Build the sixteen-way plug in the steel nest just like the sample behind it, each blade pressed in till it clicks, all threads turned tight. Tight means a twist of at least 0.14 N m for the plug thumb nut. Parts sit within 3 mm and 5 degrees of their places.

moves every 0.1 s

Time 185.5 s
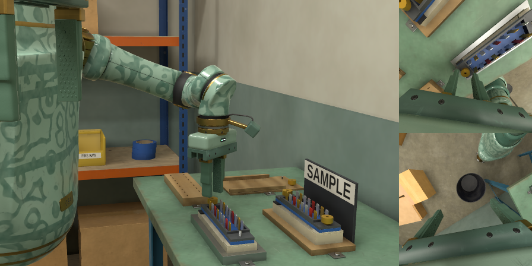C511 R468514355501600499515501599110e397451370 L508581505500600500451500413030e492533576

L500500500500445500500
L500499501500445500500
L500499501500444500500
L499500500500445500500
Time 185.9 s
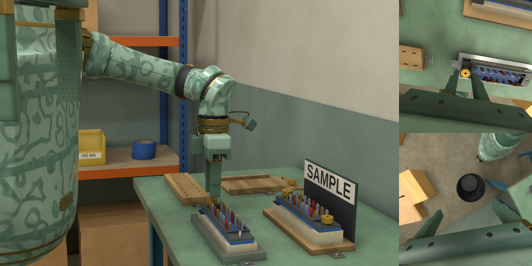C511 R468514355501600499515501599110e397451370 L508581505500600500532500405030e493528577

L499500500500445500500e503492500
L499499500500445501500
L500499500500445501500
L500499500500445500500
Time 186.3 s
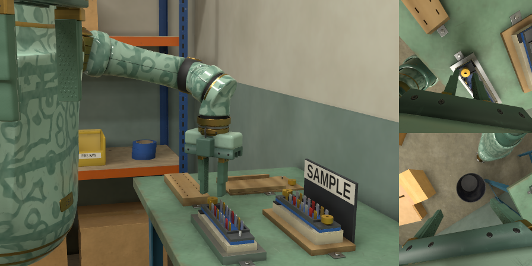C511 R468514355501600499515501599110e397451370 L508581505500600500587500451030e495524577

L499499500500445500500
L499499500500445500500
L500500500500445500500e502492498
L500504500500451500500
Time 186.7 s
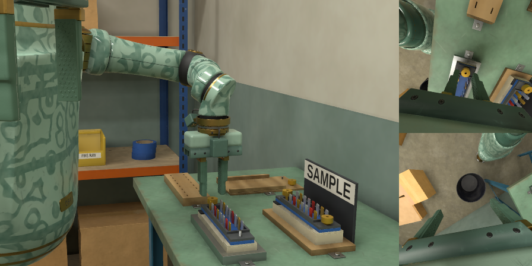C511 R468514355501600499515501599110e397451370 L508581505500600500591500541030e496519577

L500509500500462500500
L500510501500477501500
L499505500500490501500
hold
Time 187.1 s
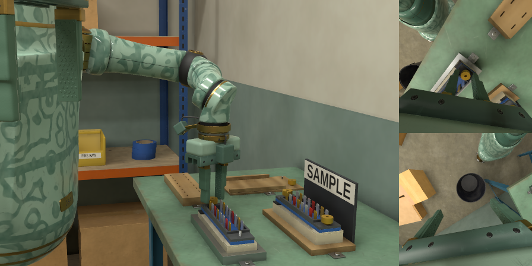C511 R468514355501600499515501599110e397451370 L508584505500600500575500566030e496519577

L500500500
hold
L500500501500500500470
hold
L499499500
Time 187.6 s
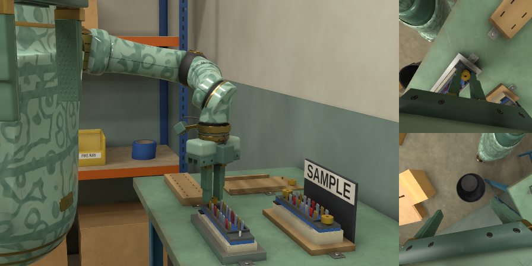C511 R468514354501600499515501599110e397451370 L508584505500600500575500566020e496519577

hold
L500499500500514500500
L500499500500537500500
L500499500499553499500
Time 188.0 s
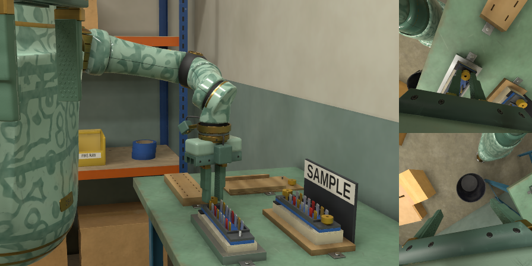C511 R468514355501600499515501599110e397451370 L508584505499600500590500544020e496520576

L500499500499558499500
L500499500500559500500e497512500
L500499500500559500500
L500499500500559500500
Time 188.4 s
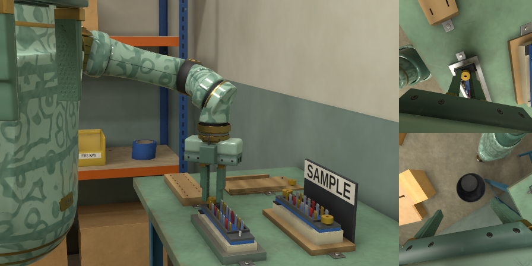C511 R468514355501600499515501599110e397451370 L508584505500600500591500458020e494525577

L500499500500559499500
L500499500499559499500
L500499500499558500500
L500499500500558500500
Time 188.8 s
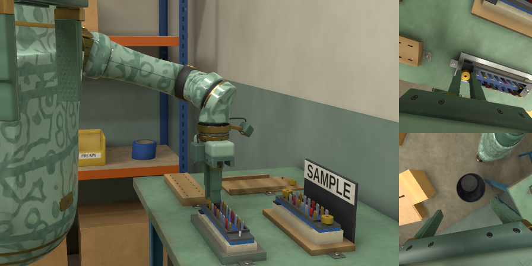C511 R468514355501600499515501599110e397451370 L508584505500600500525500403020e493529577

L500499500500559500500
L500500500499559500500e495513499
L500500500499559500500
L500499501500559500500
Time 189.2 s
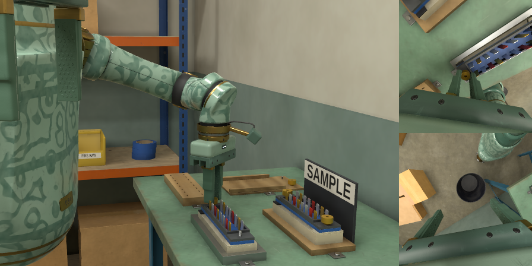C511 R468514355501600499515501599110e397451370 L508584505500600500440500420020e492534576

L500499501500559500500
L500499500500559500500
L500499500499559500500e495514497
L500499500499546500510
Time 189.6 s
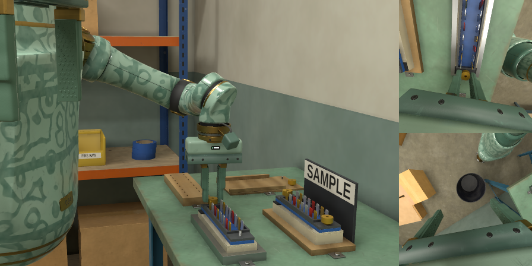C511 R468514355501600499515501599110e397451370 L508584505500600500401500485020e490539575

L500500500500522500500
L499500500500505500500
hold
L499496501500486500500
